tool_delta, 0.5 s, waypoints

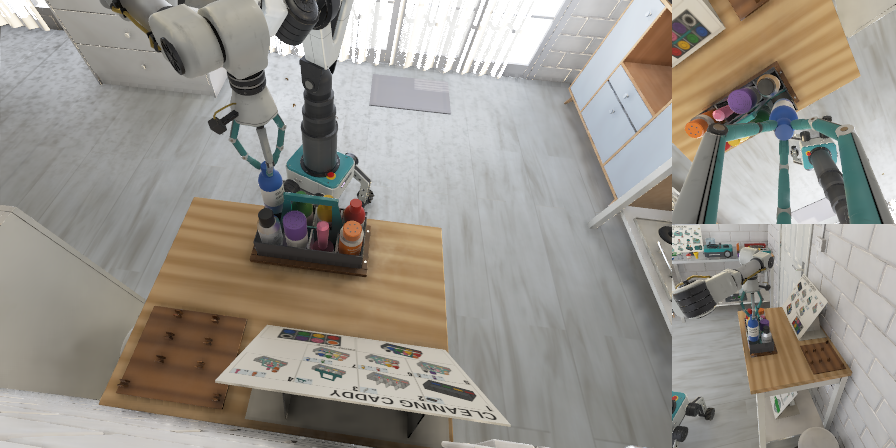R -136 537 489, 0 100 2, -37 -2 93, 22, tips 0 -18 198, 15 9 198, -15 9 198. Base. Camera 782, 3 84 54, 100 -3 0

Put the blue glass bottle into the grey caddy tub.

R499496531500501500485t500517495i478486491m521485491 B500500500
